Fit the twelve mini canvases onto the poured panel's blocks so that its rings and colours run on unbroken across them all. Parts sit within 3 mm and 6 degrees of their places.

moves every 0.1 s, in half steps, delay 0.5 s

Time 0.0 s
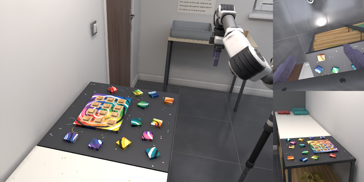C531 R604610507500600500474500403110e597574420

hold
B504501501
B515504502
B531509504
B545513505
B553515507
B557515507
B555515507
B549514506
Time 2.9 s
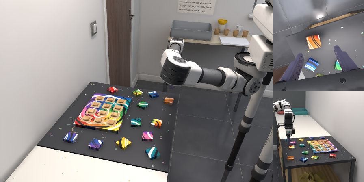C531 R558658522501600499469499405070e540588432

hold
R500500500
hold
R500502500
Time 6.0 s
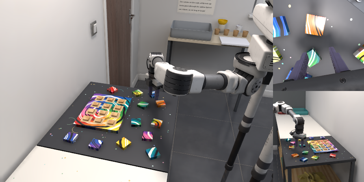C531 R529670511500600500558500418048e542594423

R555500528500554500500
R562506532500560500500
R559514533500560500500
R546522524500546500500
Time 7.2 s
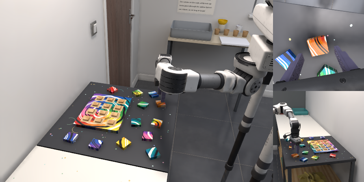C531 R544675519500600500511500401070e539597430

R500530500500494500500
R500540500
R500540500
R500530500
R500516500500500500478
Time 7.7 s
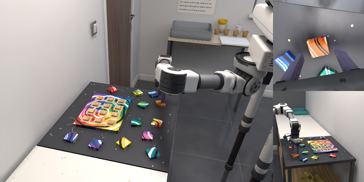C531 R544676518500600500511500401070e539598430

R500508500
hold
hold
hold
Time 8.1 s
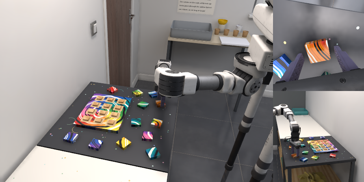C531 R544684518500600500513500401070e538601431

hold
R500496500
R500484500
R498468499500498500500
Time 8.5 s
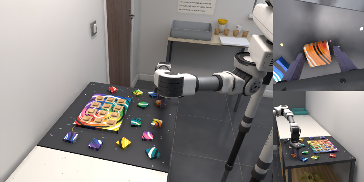C531 R544686518500600500513500401059e538603431

R488450494500488500500
R472438485500472500500
R443446471500446500500
R416460457500422500500
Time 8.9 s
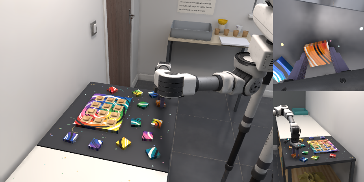C531 R544685518500600500513500401049e538602431

R400476446500406500500
R394488443500400500500
R392496444500398500500
R392500444500396500500
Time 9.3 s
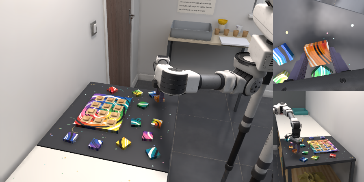C531 R539674516500600500528500404049e539597429

R392500444500396500500
R393500445500398500500
R393500442499398502500
R392500444499398502500
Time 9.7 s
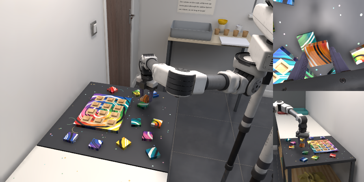C531 R518670505500600500582500443049e544593420

R392500444499398502500
R393502445500398500500
R399506448500402500500
R408512452499410502500
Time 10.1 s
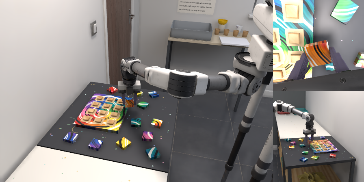C531 R495670493501600500599499516049e545593418

R431518464497434501500
R456522480499460502500
R480518492499482502500
R493514496
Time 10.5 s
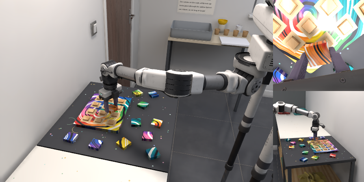C531 R473670481501600500561499579049e542595423

R499508502500500500500
hold
hold
hold
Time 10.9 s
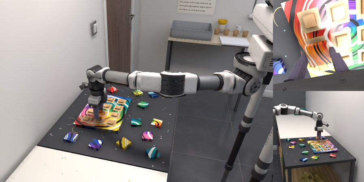C531 R460674474500600500523500597049e538600430

R502510501
R502522501
R500524500
R500518500
R500514500
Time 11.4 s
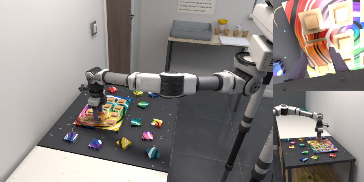C531 R460675474500600500522500598049e538602431

R500512500
R500510500
R500506500500500500506
hold
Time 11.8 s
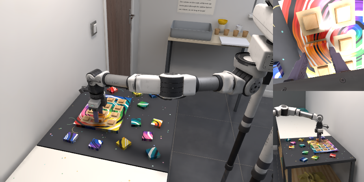C531 R460678474500600500522500598049e538603431

hold
hold
hold
hold
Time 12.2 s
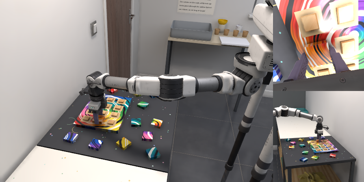C531 R460681474500600500522500598049e538605431

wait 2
R500498500
R500480500
R504460502500502500500
R517458502500512500500
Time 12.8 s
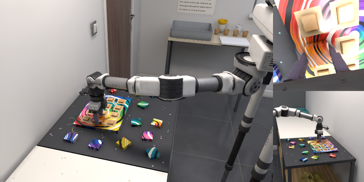C531 R460681474500600500522500598055e537605431

R536468500500528500515
R568476499500556500500
R601482500500582500500
R623488501500598500500
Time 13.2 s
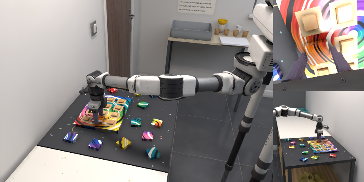C531 R460679474500600500522500598055e538604431

R631496500500604500500
R628504501501604498500
R616510502501594498500
R587516502501570498500
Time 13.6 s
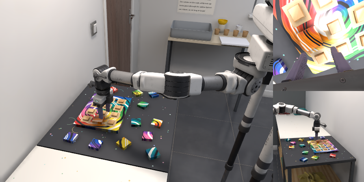C531 R470672474500600500550500587055e541598424

R555520502499544497500
R527520500499522497500
R509516500
R500508500
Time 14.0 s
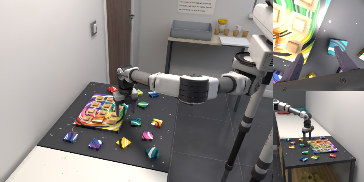C531 R497672475499600500595501531070e552592407

hold
hold
hold
R502516501
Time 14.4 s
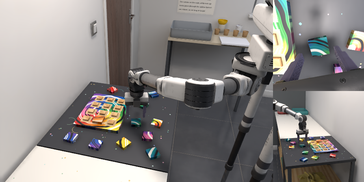C531 R507675475500600499600500503070e556593402

R503532499500498500500
R503542499
R501540498
R500530500
R500518500
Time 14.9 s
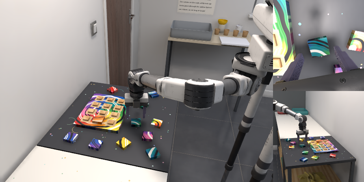C531 R507676475500600500600500503070e556593402

hold
hold
R498500499500500500478
hold
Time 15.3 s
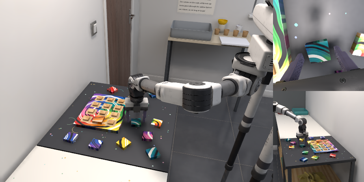C531 R508684475500600500600500504070e555597402

R500500500
hold
hold
hold
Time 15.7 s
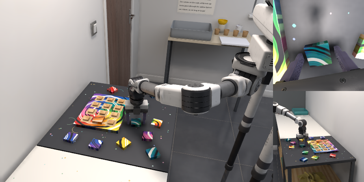C531 R508686475500600500600500504070e554599403

R500498500
R500484500
R499468502
R489450508500502500500
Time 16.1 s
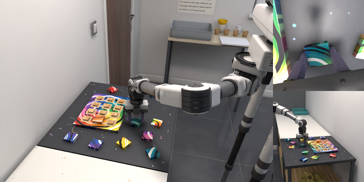C531 R508686475500600500600500504049e554599403

R476440519500504500500
R454444537500508500500
R434460554500512500500
R420478564500516500500
R415490569500516500500
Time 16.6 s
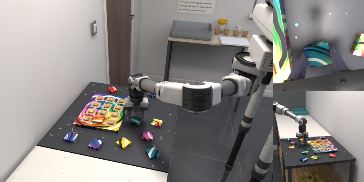C531 R507681475500600500600500504049e555597402

R412496570500516500500
R413500568502516501500
R417508565501514503500
R424514560499514502500
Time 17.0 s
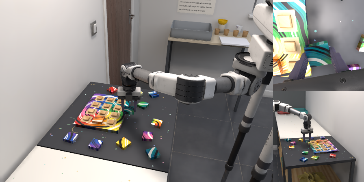C531 R496671484500600500600500497049e550593410

R443518545499510502500
R464522526499506502500
R481520510
R494516503
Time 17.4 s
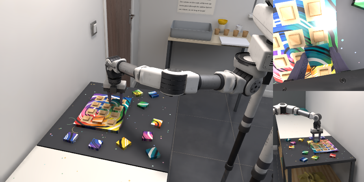C531 R478670498501600500599499485049e539598429

hold
hold
hold
R498510499
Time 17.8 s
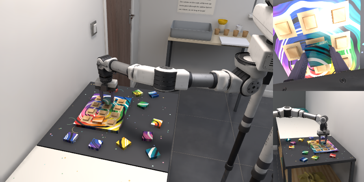C531 R467674506501600499598499479049e534604446

R497520501
R497522501
R500518500
R500514500
R500512500
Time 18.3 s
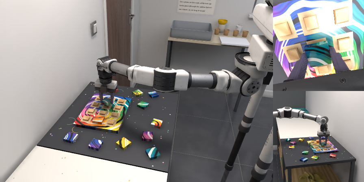C531 R467675506500600499598500479049e534605447

R500510500
R500508500500500500506
hold
hold
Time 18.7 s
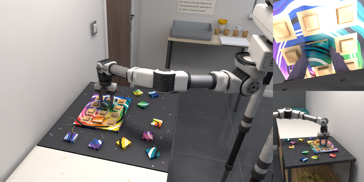C531 R466679506500600499598500479049e534607447

hold
hold
hold
R500496500
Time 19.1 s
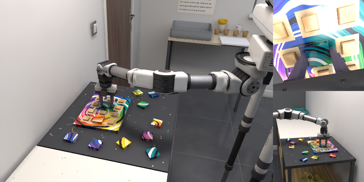C531 R466681506500600499598500479049e533608447

R500478500
R502460501500502500500
R512458502500504500500
R529466504500508500515
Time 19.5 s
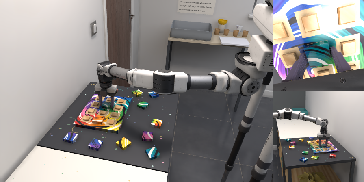C531 R466682506500600499598500479055e533608447

R559476508500514500500
R584482512500520500500
R601490514500526500500
R608494518501528498500
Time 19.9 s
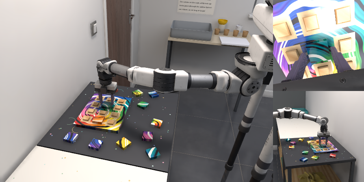C531 R467676506500600499597500478055e534606447

R612498518501528498500
R611500517501528498500
R606506517501526498500
R598512515499524497500
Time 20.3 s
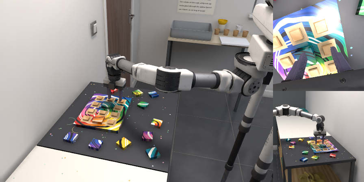C531 R481671508499600499594500467061e536601439

R571518510498518499500
R544522507500512500500
R521520504
R508514502
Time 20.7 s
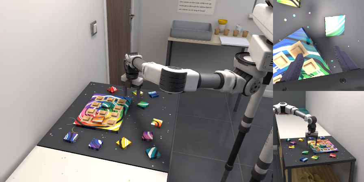C531 R504671512499600500585500448070e539596430

hold
R500502500
hold
hold
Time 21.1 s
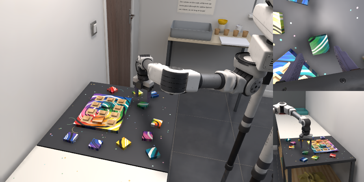C531 R517675514500600500579500438070e540596429

R500514500
R500530500500498500500
R500542500
R500542500
R501530498
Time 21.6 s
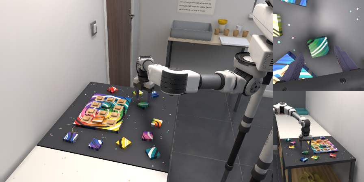C531 R518676514500600500579500438070e539597429

R501516498500500500478
R500506500
R500502500
hold
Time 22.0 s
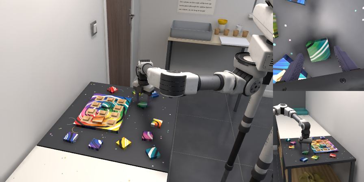C531 R518683514500600500579500439070e539600429

hold
hold
R500498500
R500484500
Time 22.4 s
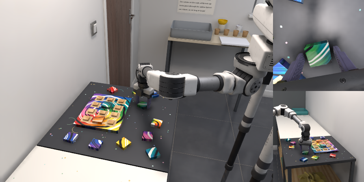C531 R518686514500600500579500439059e538602429

R498468499500498500500
R492450498500488500500
R484440496500472500500
R467444490500446500500
R452458484500422500500
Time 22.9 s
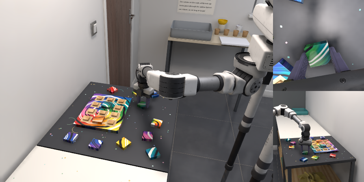C531 R518686514500600500579500439049e538602429

R442476481500408500500
R438488481500402500500
R438496481500398500500
R439500480500398500500
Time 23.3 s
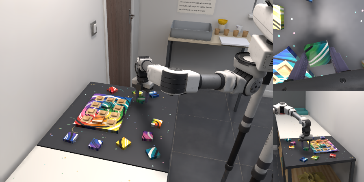C531 R515675513500600500587500451049e539597428

R439502480500398500500
R439500480500398500500
R442504481499402502500
R446510483499412502500
